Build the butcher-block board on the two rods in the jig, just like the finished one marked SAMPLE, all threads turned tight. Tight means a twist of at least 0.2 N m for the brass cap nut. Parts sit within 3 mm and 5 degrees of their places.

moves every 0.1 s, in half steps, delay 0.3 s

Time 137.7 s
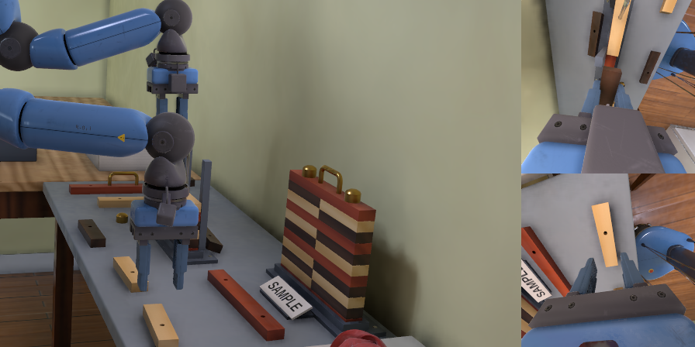C513 R471613534500600500405500470044e392545545 L461574647505600498407504462029e381536647

hold
hold
hold
R497508500 L500516500
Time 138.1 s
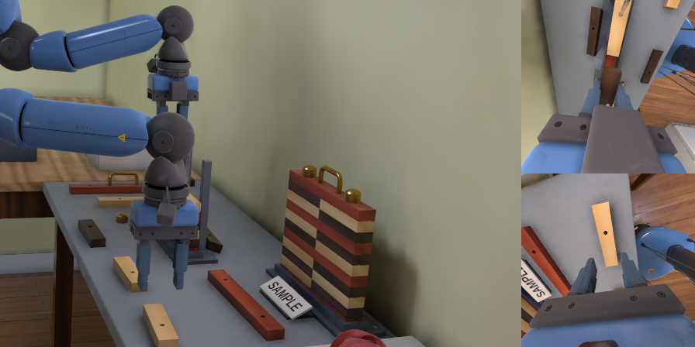C513 R471613534500600500405500470044e392545545 L461577647503600501407503462029e381536647

R497520500 L500538500
R496532498 L500556500
R497540497 L500568500
R499542498 L500574500
R500540500 L500570500501500502500
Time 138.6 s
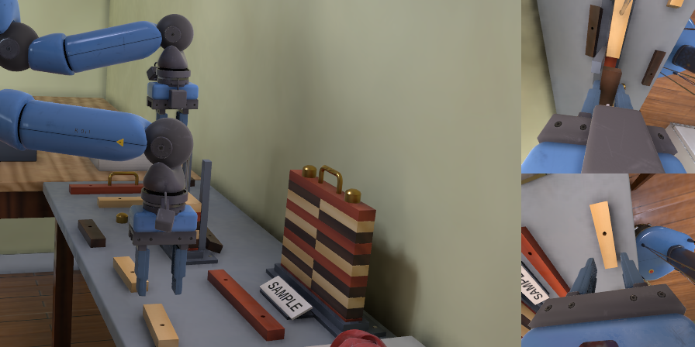C513 R470616534500600500405500470044e392545545 L461583647503600501407503462029e381536647

R498528501 L500550500
R500516500 L500528500
L500512500
R499500498
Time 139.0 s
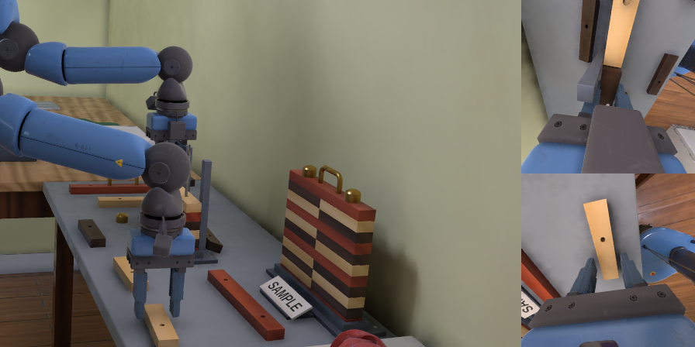C513 R470625534500600500405500470044e394544545 L461599647502600502407502463029e380537647

hold
hold
hold
R500500500501500502460 L498500501500500500515
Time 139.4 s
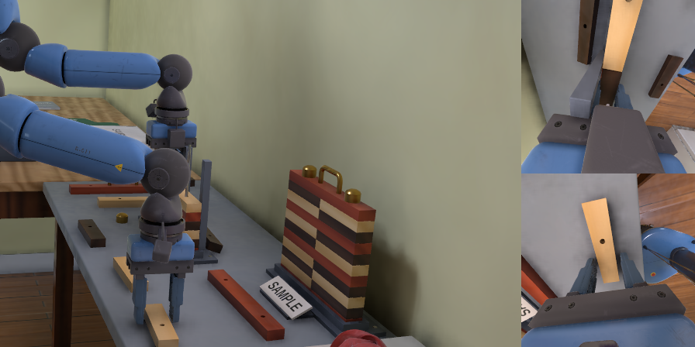C513 R470626533500600500405500470044e394544545 L462601647502600502407502463029e381536647

R500500500501500502460
R500498500500500500460
R498498501500500500462
R498500501 L499498498
hold
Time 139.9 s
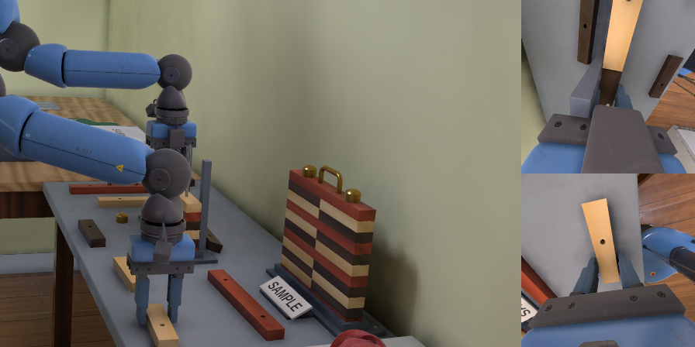C513 R470626533500600500405500470031e395544545 L462601647502600501407502463037e381536647

R500490500 L500494500
R500476500 L500482500
R500462503500504500500 L500464500
R498454507500506500500 L500442500
